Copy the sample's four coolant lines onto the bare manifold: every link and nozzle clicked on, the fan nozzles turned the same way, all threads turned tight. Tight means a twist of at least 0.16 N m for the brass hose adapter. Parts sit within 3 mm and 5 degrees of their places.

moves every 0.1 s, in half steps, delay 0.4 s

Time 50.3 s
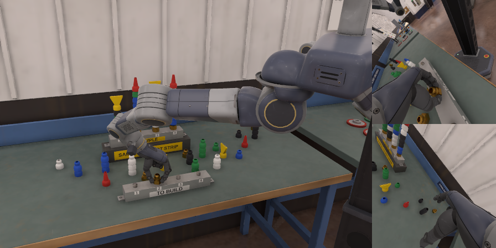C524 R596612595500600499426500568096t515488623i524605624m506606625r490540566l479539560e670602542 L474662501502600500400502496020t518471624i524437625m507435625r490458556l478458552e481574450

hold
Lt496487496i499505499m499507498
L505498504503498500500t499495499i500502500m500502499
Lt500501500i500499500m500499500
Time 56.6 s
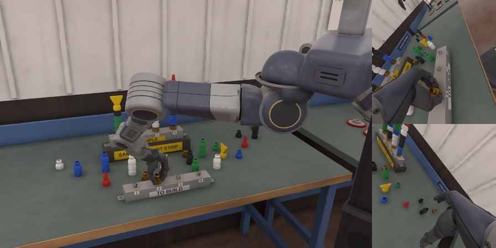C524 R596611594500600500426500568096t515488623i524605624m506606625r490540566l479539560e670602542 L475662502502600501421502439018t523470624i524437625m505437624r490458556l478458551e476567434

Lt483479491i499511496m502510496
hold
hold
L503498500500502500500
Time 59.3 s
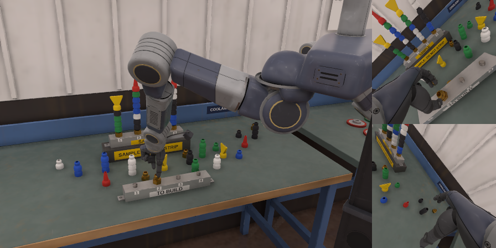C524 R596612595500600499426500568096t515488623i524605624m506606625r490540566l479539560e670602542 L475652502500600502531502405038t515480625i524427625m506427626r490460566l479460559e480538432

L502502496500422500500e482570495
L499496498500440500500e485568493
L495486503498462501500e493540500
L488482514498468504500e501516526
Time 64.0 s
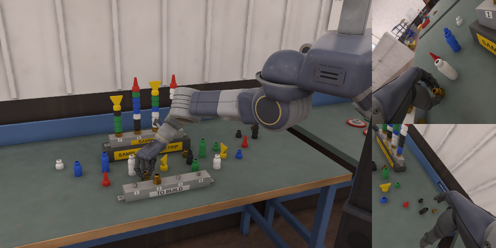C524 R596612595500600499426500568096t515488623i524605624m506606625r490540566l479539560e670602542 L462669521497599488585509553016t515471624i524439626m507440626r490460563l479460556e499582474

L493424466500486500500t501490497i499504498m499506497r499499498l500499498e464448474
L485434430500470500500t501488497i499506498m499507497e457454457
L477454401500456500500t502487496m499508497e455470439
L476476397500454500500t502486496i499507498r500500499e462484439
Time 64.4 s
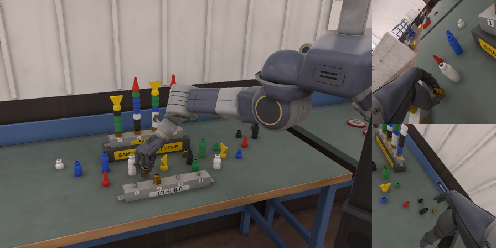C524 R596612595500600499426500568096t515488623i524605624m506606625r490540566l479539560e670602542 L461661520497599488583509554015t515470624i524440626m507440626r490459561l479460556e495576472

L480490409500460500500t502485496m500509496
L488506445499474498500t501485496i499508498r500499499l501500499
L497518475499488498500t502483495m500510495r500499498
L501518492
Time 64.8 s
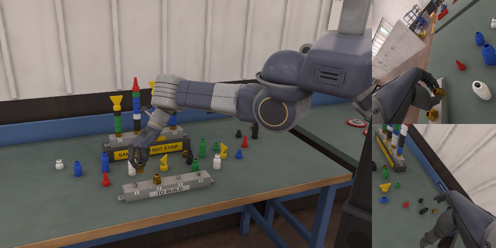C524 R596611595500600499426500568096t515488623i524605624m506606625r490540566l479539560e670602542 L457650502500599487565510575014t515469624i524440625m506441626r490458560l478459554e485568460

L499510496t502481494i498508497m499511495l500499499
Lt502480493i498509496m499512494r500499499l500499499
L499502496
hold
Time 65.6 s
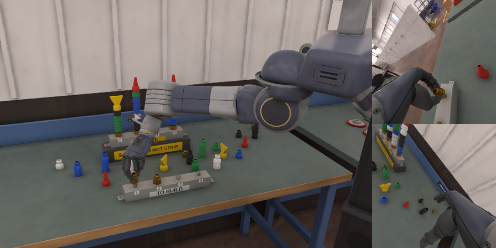C524 R596611595500600499426500568096t515488623i524605624m506606625r490540566l479539560e670602542 L455654494502599487555510583013t515469624i524441625m507441626r490457557l478458552e483571455

hold
Le500510497
Le499528488
Le501546484
Le505552482
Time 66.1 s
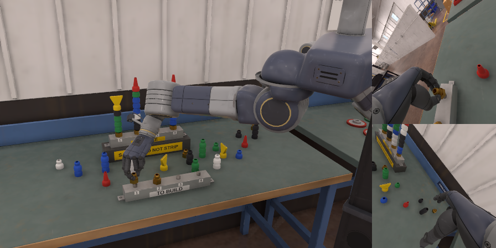C524 R596612595500600499426500568096t515488623i524605624m506606625r490540566l479539560e670602542 L455654495502599487555510583013t515469624i524441625m507440626r490457556l478458551e483571455

Lt503480493m498513493e507548485
Le509546489
Le513546491
L502500496e515548494
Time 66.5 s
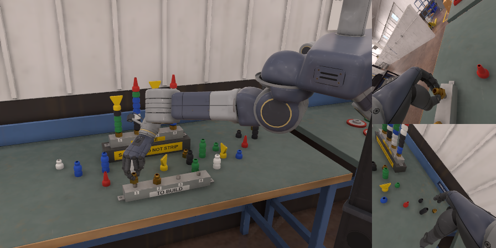C524 R596611595500600499426500568096t515488623i524605624m506606625r490540566l479539560e670602542 L455654495502599487555510583013t515469624i524441625m507440626r490457556l478458551e483579452

Le519546496
Le522544499
Le524542503
Le518532505
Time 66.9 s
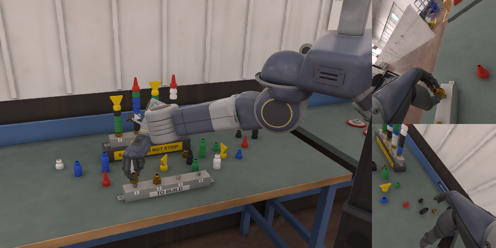C524 R596611595500600499426500568096t515488623i524605624m506606625r490540566l479539560e670602542 L455654495502599487555509583013t516469624i524440625m506441626r490457556l478458551e486590449

hold
hold
hold
L502502499502498503500
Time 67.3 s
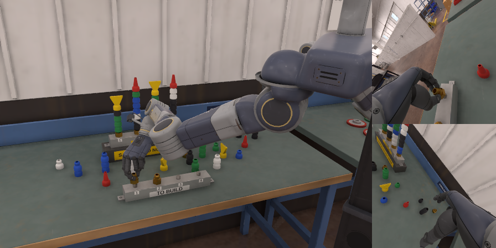C524 R596612595500600499426500568096t515488623i524605624m506606625r490540566l479539560e670602542 L455654495502599487555509583013t516469624i524440625m506441626r490457556l478458551e490598449

L503504498505498504500
L503508498504500502500
L502512496
L500514497t501481494i498509497m499513493
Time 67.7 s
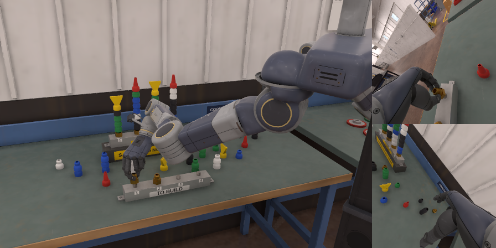C524 R596612595500600499426500568096t515488623i524605624m506606625r490540566l479539560e670602542 L455654495502599487555510583013t516469624i524440625m506441626r490457556l478458551e490599449

L500512497
L500508497
L500504497500504500500
L500502497500524500500
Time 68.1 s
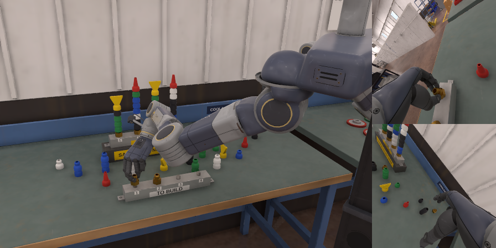C524 R596611595500600499426500568096t515488623i524605624m506606625r490540566l479539560e670602542 L456656495500599489555509583013t516469624i524440625m506441626r490457556l478458551e491600448

L498502497500548500500
L497502495500576500500
L497502495501598502500e480500399
L497502495501608502500
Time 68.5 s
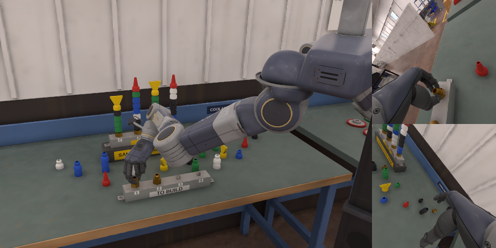C524 R596612595500600499426500568096t515488623i524605624m506606625r490540566l479539560e670602542 L456658495500599489558509581012t515469624i524440625m505442625r490457556l478458551e491601446

L497502495498610501500e486480383
L497502495498608501500e489466383
L497502495498608501500
L497502495498610501500e494436401
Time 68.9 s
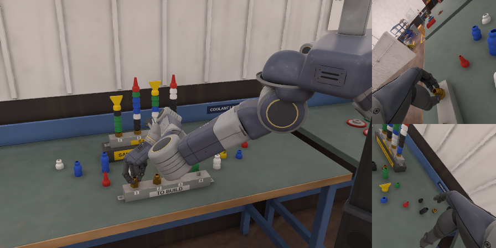C524 R596611595500600499426500568096t515488623i524605624m506606625r490540566l479539560e670602542 L456658495494599492594509533012t515469624i524441625m505442625r490457556l478458551e487602426

L498504497500606500500e485412430
L497502495503576500500
L499502496503546500500
L498502497500532500500
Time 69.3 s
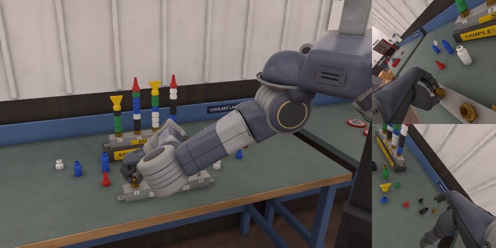C524 R596611595500600499426500568096t515488623i524605624m506606625r490540566l479539560e670602542 L456658495490599499588508453012t515469624i524441625m505443625r490457556l478458551e485592403

L500502497500530500500
L500504497500530500500e479428529
L502504499500530500500t500481493
L504506499500530500500
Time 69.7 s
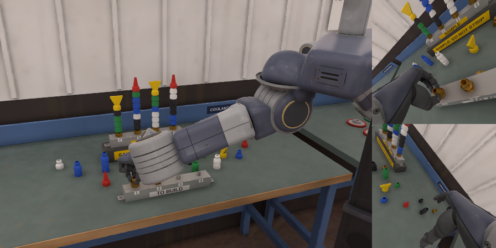C524 R596612595500600499426500568096t515488623i524605624m506606625r490540566l479539560e670602542 L455658495491599505554509416012t516469624i524440625m505443625r490457556l478458551e481577398

L496500501502524503500e488398597
L496498501502520503500e497442568
L497500500500518500500e500478534
L499500498499518498500t499480494m501509495
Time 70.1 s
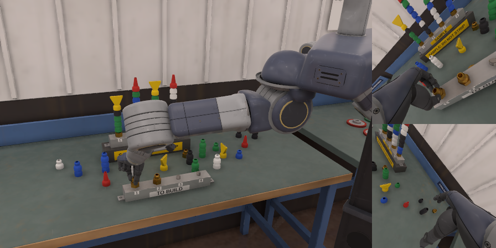C524 R596611594500600500426500568096t515488623i524605624m506606625r490540566l479539560e670602542 L456658495492599507534509406012t516469624i524440625m505442625r490457556l478458551e477557409

L499500498500518500500e499494520
L499500498500518500500e499504508
L500500497500516500500
L502502499500516500500e498510504
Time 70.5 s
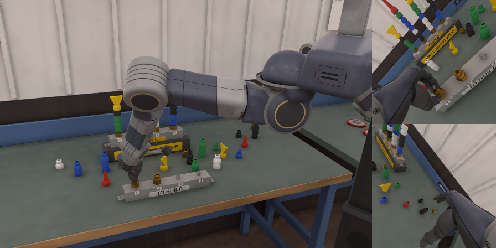C524 R596611595500600499426500568096t515488623i524605624m506606625r490540566l479539560e670602542 L455658495493599508519510402012t516469624i524441625m505443624r490457556l478458551e477548420

L500502500500518500500
L499500498500518500500e499506506
L499502498500518500500
L499502498500516500500
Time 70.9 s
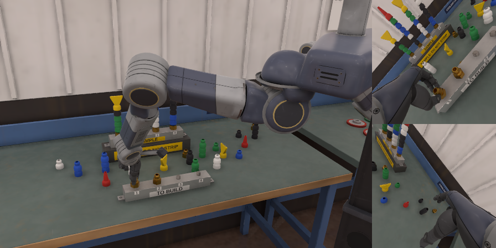C524 R596611595500600499426500568096t515488623i524605624m506606625r490540566l479539560e670602542 L455658495493599509506509401012t516469624i524440625m506442625r490457556l478458551e477549420

L500500500500526500500e497516507
L500500503500560500500e494544509
L500500500500586500500e492570520
Re498498501 L499502498500580500500e496574530
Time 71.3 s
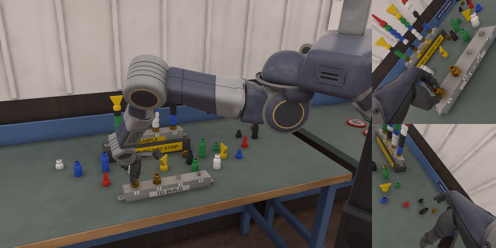C524 R596611595500600499426500568096t515488623i524605624m506606625r490540566l479539560e670602542 L455658495495599510492509401012t516469624i525440625m506442625r490457556l478458551e476550422

L499502498499558498500e502562528
L500502497500530500500
L500502497500510500500
hold
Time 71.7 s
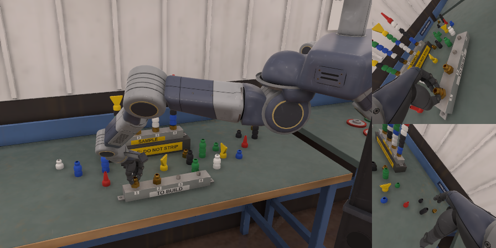C524 R596611594500600500426500568096t515488623i524605624m506606625r490540566l479539560e670602542 L455658495500599511448510415012t516469624i525440626m506442625r490457556l478458551e475561425

hold
Lt499487496i498507498m500508497
Lt500496499i499502499m500502499e501512494
L500502497500498500500t500501500i500499500m500499500
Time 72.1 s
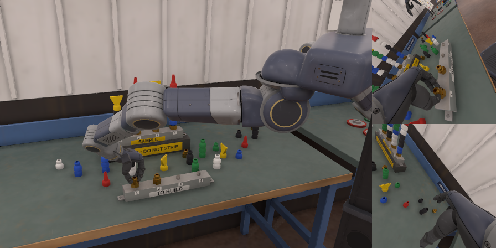C524 R596612595500600499426500568096t515488623i524605624m506606625r490540566l479539560e670602542 L455658495502599511432510427012t516468624i525440626m506442625r490457556l478458551e476566427

L500502497500496500500t500502500i500498500m500498500
L500502497500492500500t500504500i500497500m500496500e501506487
L500502497500484500500t500505500i500495500m500494500r500500501e502508472
L502502499498462501500t500513500i500487499m500485500r500501502l500501501
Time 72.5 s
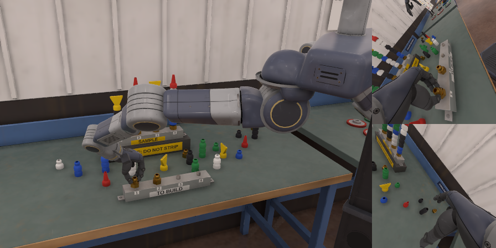C524 R596612595500600499426500568096t515488623i524605624m506606625r490540566l479539560e670602542 L455658495502599511432510427014t516469624i525439626m506441625r490457556l478458551e476567426

L502502499497438500500t500510500i500486499m500488500r500502506l501502505
L502502499497418500500t500506500i499491499r500501504l500502504
L503502500497404500500i499499500m500498500r500501506l501501506
L503500500499398498500r500501505
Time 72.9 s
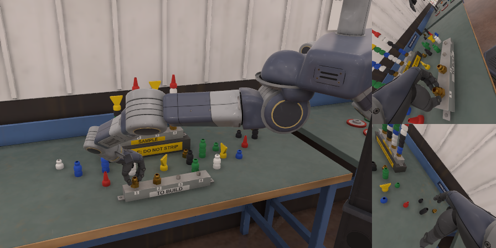C524 R596611595500600499426500568096t515488623i524605624m506606625r490540566l479539560e670602542 L455659495501600510445509417027t516475624i525432626m506434625r490458556l478458551e476566420

L503500500500398497500r500501505l501500504
L501502502500404497500r500500502l500500502
L498502501499412498500r500500501e504464578
L496500501499412498500e502496555
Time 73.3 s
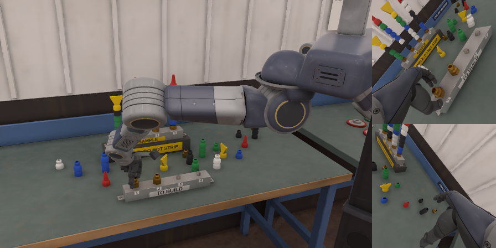C524 R596611594500600500426500568096t515488623i524605624m506606625r490540566l479539560e670602542 L455659495497600506511506401041t515481624i524425625m506426625r490459563l479461557e476555414

L498502497499404498500e495542523
L500504497499398496500e490588500
L500506497501396494500t500499500e494618499
L500506497502404496500e502600520
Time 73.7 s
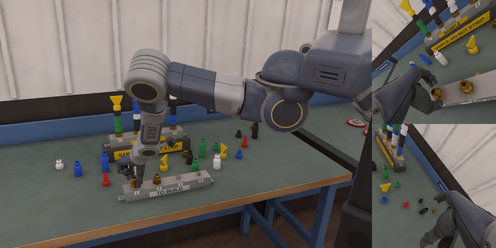C524 R596612595500600499426500568096t515488623i524605624m506606625r490540566l479539560e670602542 L455660495496600503573505432040t515481624i524426625m506426625r490460566l478461559e477548428

L500502497500418497500
L502500499499442498500
L502500499498474501500
hold
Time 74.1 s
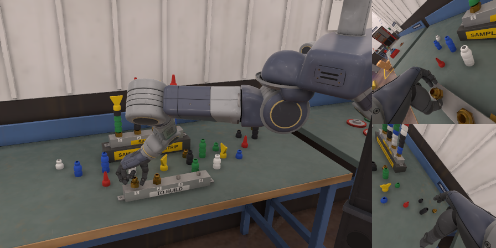C524 R596611594500600500426500568096t515488623i524605624m506606625r490540566l479539560e670602542 L455661495498600501600502501040t515481624i524426625m506426625r490460566l478461559e476567429

hold
hold
hold
L500498500
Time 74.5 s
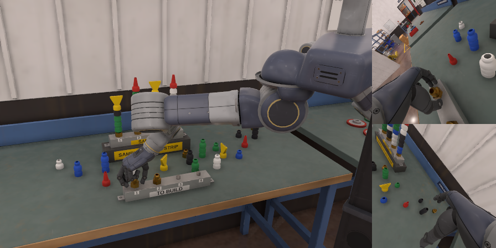C524 R596612595500600499426500568096t515488623i524605624m506606625r490540566l479539560e670602542 L455661495498600499596502527040t515481624i524426625m506426625r490460566l478461559e477572434

L498498501
hold
L502500499
hold
hold
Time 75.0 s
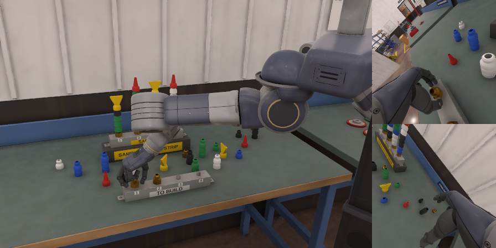C524 R596612595500600499426500568096t515488623i524605624m506606625r490540566l479539560e670602542 L455661495498600499596502527040t515481624i524426625m506426625r490460566l478461559e477572434

L500498497500510500500t500495500i500504500m500504500
L500498497500518500500
Li500504500m500504500
L500500497500504500500t499496500i500504500m500504500
Lt499501500i500504500m500504500
